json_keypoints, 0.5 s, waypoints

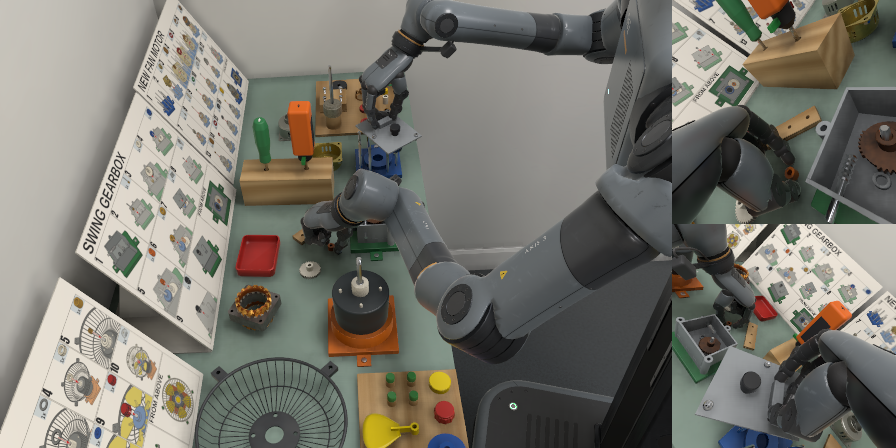R 504 -272 164, -3 4 -100, 80 60 0, 12, tips 16 29 123, 26 70 125, 6 44 120, -14 43 57. L 565 -39 17, 1 0 -100, -94 33 -1, 8, tips 16 -29 123, 25 -63 125, 6 -44 71, -13 -40 63. Base. Camera 275 794 933, 22 -68 -70, -96 -26 -6
{"right": {"points": [508.0, -277.1, 283.6, 491.7, -281.7, 163.7, 516.9, -262.6, 163.7], "thumb": [16.4, 29.0, 123.1], "index": [25.6, 70.2, 125.3], "middle": [5.6, 44.1, 120.4], "ring": [-13.6, 42.8, 56.5]}, "left": {"points": [564.1, -38.9, 136.8, 551.8, -34.8, 16.7, 578.0, -44.0, 16.9], "thumb": [16.1, -29.4, 123.4], "index": [25.0, -63.4, 124.8], "middle": [5.6, -43.8, 71.3], "ring": [-13.2, -40.5, 63.5]}, "base": [0.0, 0.0, 0.000]}

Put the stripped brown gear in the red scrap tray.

{"right": {"points": [507.8, -276.9, 284.1, 496.1, -277.9, 164.3, 512.0, -265.8, 164.3], "thumb": [21.1, 51.6, 115.8], "index": [23.7, 47.2, 117.7], "middle": [5.6, 43.8, 120.3], "ring": [-13.5, 42.9, 56.4]}, "left": {"points": [564.2, -39.2, 161.8, 551.4, -34.9, 41.7, 578.6, -44.4, 41.9], "thumb": [17.1, -28.4, 123.4], "index": [24.7, -63.2, 124.8], "middle": [5.6, -43.8, 74.3], "ring": [-13.2, -40.5, 66.2]}, "base": [-0.1, 0.0, 0.000]}
